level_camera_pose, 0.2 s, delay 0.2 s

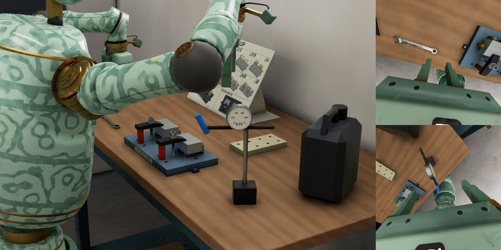R 88 383 1332, -1 100 0, -14 0 -99, 110. L -218 582 1860, 1 100 -1, 54 -1 -84, 35. Base. Camera 716, 0 35 94, 100 1 0
R522596583499600500486500401110 L446645715501600499554499416035 B500500500

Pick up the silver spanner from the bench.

L442647722500600500578499437036
